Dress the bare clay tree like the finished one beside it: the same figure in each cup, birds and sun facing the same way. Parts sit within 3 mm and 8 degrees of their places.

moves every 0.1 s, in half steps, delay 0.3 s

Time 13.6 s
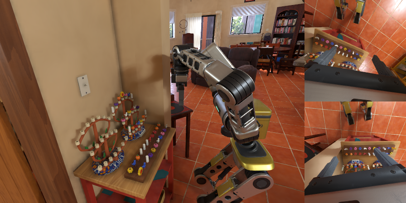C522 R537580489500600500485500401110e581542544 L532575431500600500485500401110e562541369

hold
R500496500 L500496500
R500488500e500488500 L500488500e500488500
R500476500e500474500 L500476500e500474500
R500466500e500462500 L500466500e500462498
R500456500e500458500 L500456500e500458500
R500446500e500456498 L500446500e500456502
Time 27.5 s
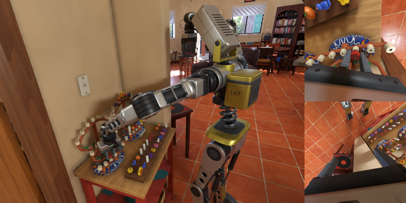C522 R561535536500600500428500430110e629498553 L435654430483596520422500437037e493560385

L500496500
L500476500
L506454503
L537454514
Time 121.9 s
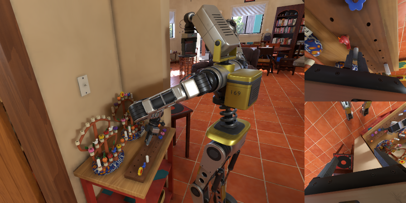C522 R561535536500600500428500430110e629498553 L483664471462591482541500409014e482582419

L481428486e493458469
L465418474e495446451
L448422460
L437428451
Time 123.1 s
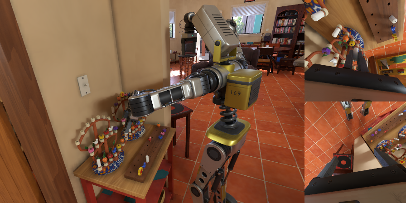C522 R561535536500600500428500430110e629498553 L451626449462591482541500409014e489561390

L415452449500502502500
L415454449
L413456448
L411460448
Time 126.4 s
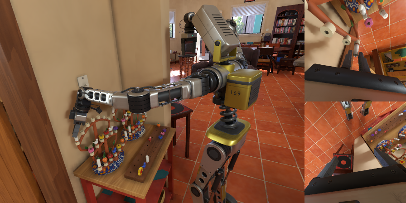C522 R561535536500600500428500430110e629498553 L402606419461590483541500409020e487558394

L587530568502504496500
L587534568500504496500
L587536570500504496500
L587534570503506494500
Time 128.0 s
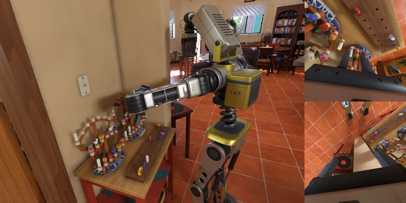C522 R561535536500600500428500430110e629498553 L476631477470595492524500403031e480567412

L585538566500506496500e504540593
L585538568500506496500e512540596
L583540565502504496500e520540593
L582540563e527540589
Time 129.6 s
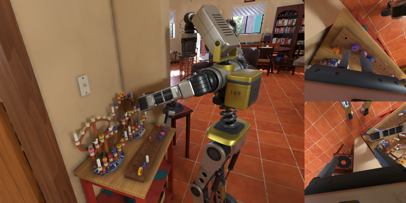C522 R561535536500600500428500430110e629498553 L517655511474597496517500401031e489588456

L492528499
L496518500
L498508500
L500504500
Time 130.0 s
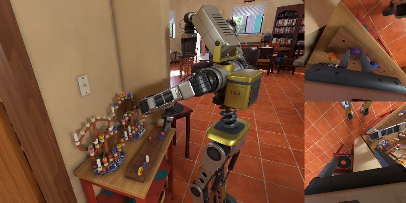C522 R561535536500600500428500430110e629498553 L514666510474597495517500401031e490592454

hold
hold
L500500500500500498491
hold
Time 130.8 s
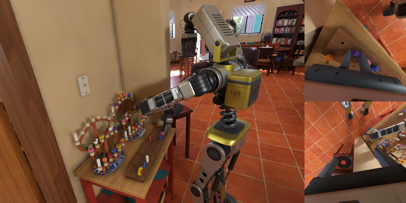C522 R561535536500600500428500430110e629498553 L514668510475597496517500401026e491592454

L496448498e484470498
L480430482e473462475
L462424464e465454454
L443428450
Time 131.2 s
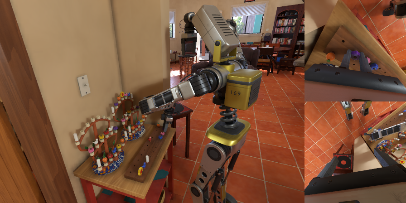C522 R561535536500600500428500430110e629498553 L513663510475597496516500401026e489589454

L432436442
L428442440
L426444440
L424446439
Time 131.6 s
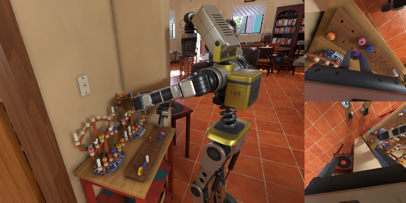C522 R561535536500600500428500430110e629498553 L502647500475597496517500401026e481579440

L424448437e497454413
L422450439e503452416
L422452439
L420452439
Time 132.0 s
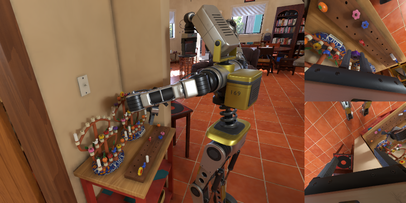C522 R561535536500600500428500430110e629498553 L486635487475597496517500401026e479570421

L418452439500500502500
L418454439
L418456439
L418456441
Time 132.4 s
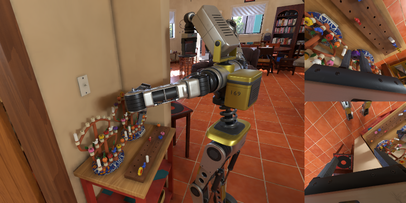C522 R561535536500600500428500430110e629498553 L467624472475597496516500401026e482563404

L418456441
L418458439
L416460439
L414462440500502500500
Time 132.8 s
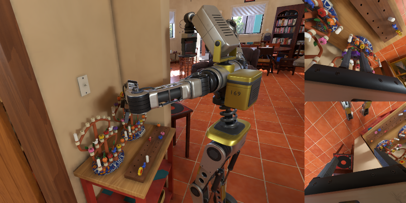C522 R561535536500600500428500430110e629498553 L451615460475597496516500401026e487559394

L414462440
L414462440
L414464440
L414468442e486490521
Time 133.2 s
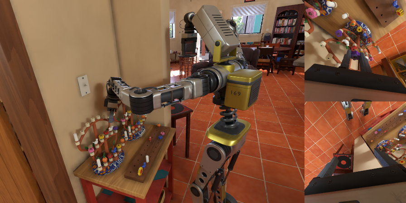C522 R561535536500600500428500430110e629498553 L431606445475597497516501401026e489558391

L413474444e483488530
Re500498502 L423480451e482490534
L436492461
L458506477
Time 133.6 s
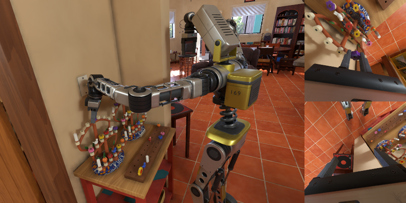C522 R561535536500600500428500430110e629497553 L412599433475597497516501401026e486556395

L481518490
L494516497
hold
hold
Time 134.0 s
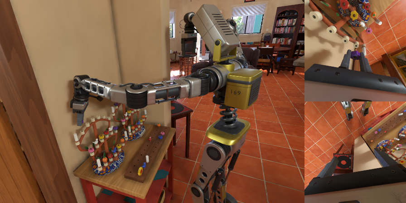C522 R561535536500600500428500430110e629497553 L405601428475597497516501401026e484556400

L500500502
L500502502
L500514502
L500524500
L500524500
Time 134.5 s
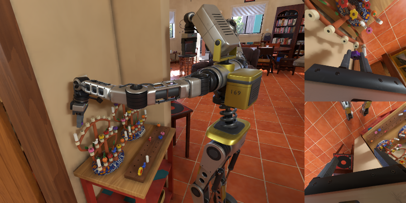C522 R561535536500600500428500430110e629497553 L405602428475597496516500401026e484556400

L500518500
L500510500
hold
hold
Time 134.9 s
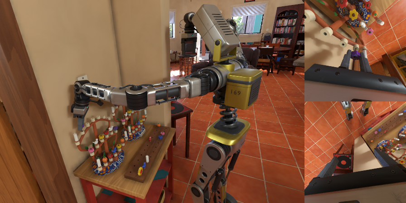C522 R561535536500600500428500430110e629497553 L405606429475597496516500401026e484558400

hold
L500508500
L500516500
L500514500
L500504500500500500510
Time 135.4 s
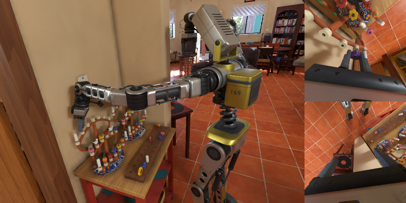C522 R561535536500600500428500430110e629497553 L405607428475597496516500401026e484558400

L500500500500500500505
L500496502
L500474502
L506454505
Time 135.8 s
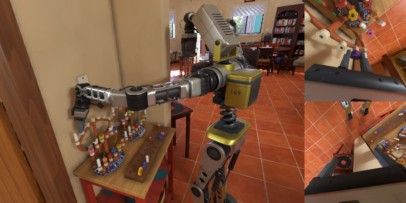C522 R561535536500600500428500430110e629497553 L405609428475597496516500401036e484558400

L527454527500502500500
L553470552500504502500
L569492568500506502500
L575512572500506502500
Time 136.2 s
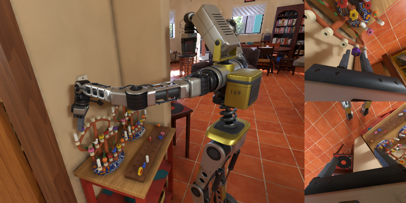C522 R561535536500600500428500430110e629497553 L406603429475597496515500401031e484557399

L577524573500508502500
L576530575500508502500
L574532574500510502500
L572534574500512502500e493502509
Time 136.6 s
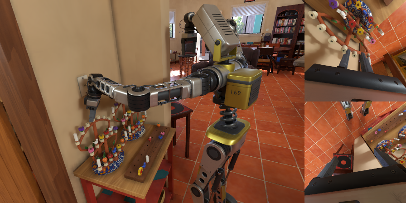C522 R561535536500600500428500430110e629497553 L420602444472596497511501401031e486558395

L573534572500512502500e490502517
L572534574500514504500e487504523
L573536572502514504500
L573538572502514504500
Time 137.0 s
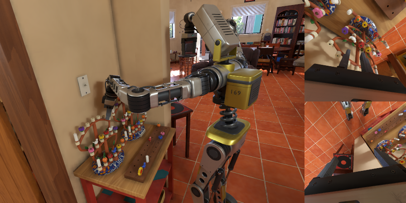C522 R561535536500600500428500430110e629497553 L436609460470595499503500400031e485558397

L573540572500516504500
L571540572500516504500
L571540572502516504500
L571540572502516504500
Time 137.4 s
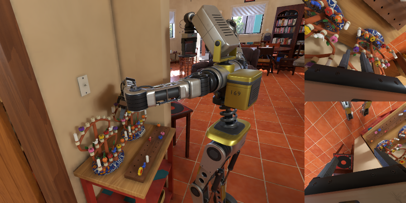C522 R561535536500600500428500430110e629498553 L452617476467594503493500400031e482561405

L571540572502514504500e487518569
L571542570502514504500
L569542570502512504500
L571546570502512504500
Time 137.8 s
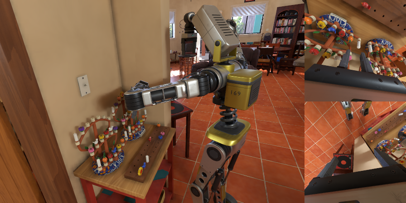C522 R561535536500600500428500430110e629498553 L467625491464593507481500402031e479566418

L569546570502510504500
L569546570502510502500
L569548568500508502500e523534587
L567550566500506502500e529532586
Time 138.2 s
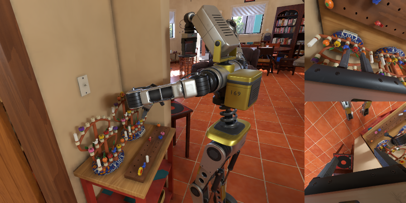C522 R561535536500600500428500430110e629498553 L483635506462592511472500404031e479573436

L558548559502506502500e530532572
L547546547e530532554
L531542530502504500500e523526533
L517536514
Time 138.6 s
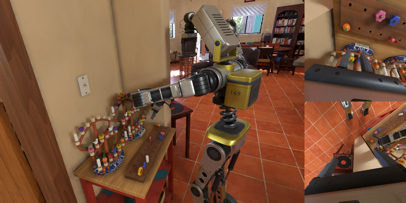C522 R561535536500600500428500430110e629498553 L497645521461591513467500405031e485581454

L506522505
hold
hold
hold
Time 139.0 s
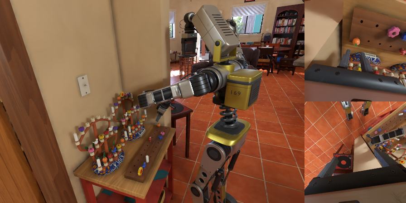C522 R561535536500600500428500430110e629498553 L503654527461591515465500406031e489585459

L500528500
L500556500
L500558500
L500544500
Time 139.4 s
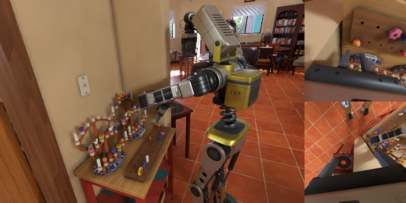C522 R561535536500600500428500430110e629498553 L503656527461591515465500406031e489586459

L500528500
L500518500
L500508500
L500504500e499494506
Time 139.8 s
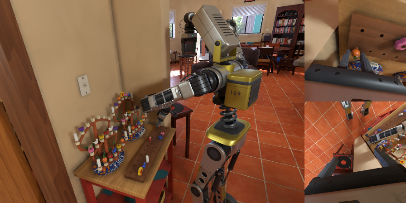C522 R561535536500600500428500430110e629498553 L503666527461591515465500406031e492591459

Le499494506
hold
hold
L500500500500500500491
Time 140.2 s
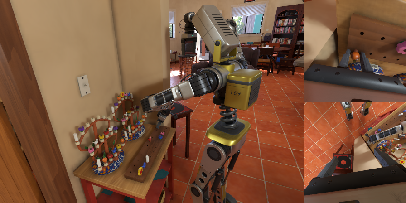C522 R561535536500600500428500430110e629498553 L503667527461591515465500406031e492591460

hold
L500496500
L500474500
L496448498
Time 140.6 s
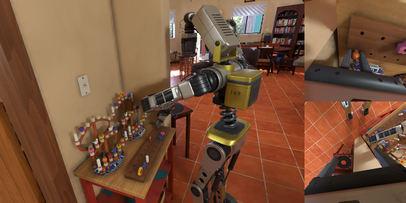C522 R561535536500600500428500430110e629498553 L503667527461591515465500406025e492591460

L484432482
L470424463
L453426449e458450439
L444434440e461448429
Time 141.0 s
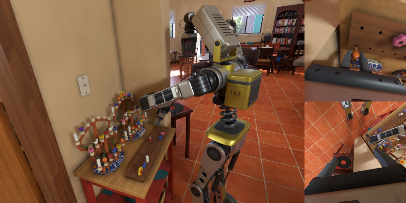C522 R561535536500600500428500430110e629498553 L502658525461591515465501406025e489587457

L439440435
L437440435
L435442435
L435446435
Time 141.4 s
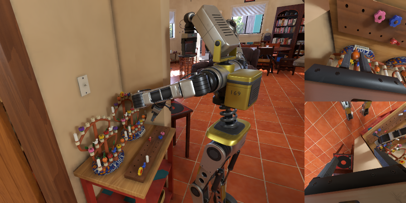C522 R561535536500600500428500430110e629498553 L490643513461591515465501406025e481577441

L433448432e499460413
L431446434e505458414
L431448434e513466417
L431450434e517468419
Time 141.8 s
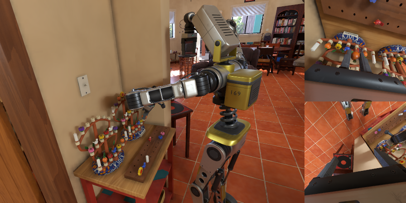C522 R561535536500600500428500430110e629498553 L476631498461591515465501406025e479568422

L431452434
L429450434
L427450434
L427454434
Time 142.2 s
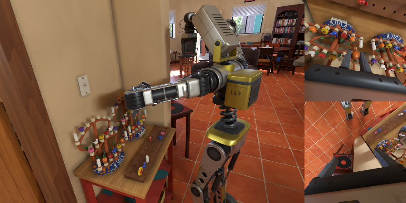C522 R561535536500600500428500430110e629499553 L459619483461591515465501406025e482561404

L426454436
L425454436
L425456436
L425458436
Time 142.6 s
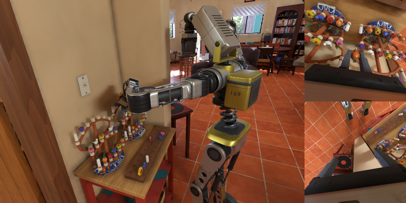C522 R561535536500600500428500430110e629498553 L444608468461591515465501406025e488558392

L423460435498502502500
L423460435
L422464437e498490504
L424468441500500500500e495490510
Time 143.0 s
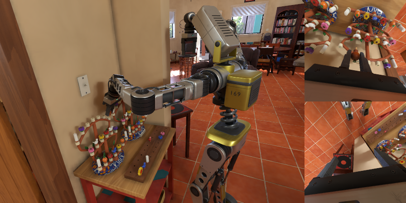C522 R561535536500600500428500430110e629498553 L429600456461591515464500407025e491557388

L431478448e491494513
L442490456e490498515
L465506474
L483516488
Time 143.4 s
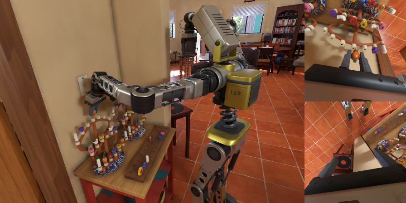C522 R561535536500600500428500430110e629498553 L413594443461591515464500407025e489556390

L494514495
hold
hold
hold
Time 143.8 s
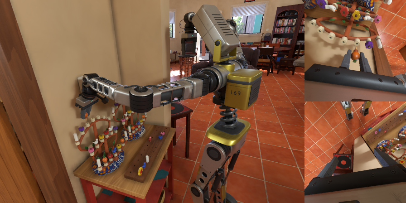C522 R561535536500600500428500430110e629498553 L408596439461591515464500407025e489556391

L500514500
L502524500
L502526500
L500518500
L500510500
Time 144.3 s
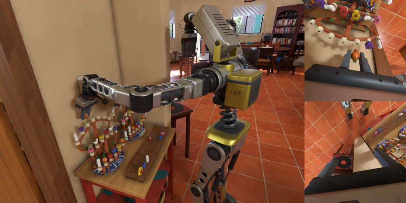C522 R561535536500600500428500430110e629498553 L408598439461591515464500407025e489556391

hold
hold
hold
L500508500
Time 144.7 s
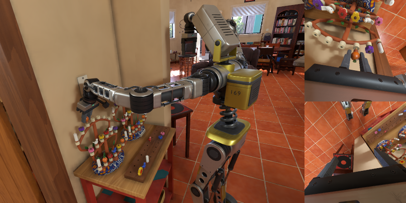C522 R561535536500600500428500430110e629498553 L408601439461591515464500407025e489557390

L500516500
L500514500
L500506500500500500510
L500500500500500500506
L500496500
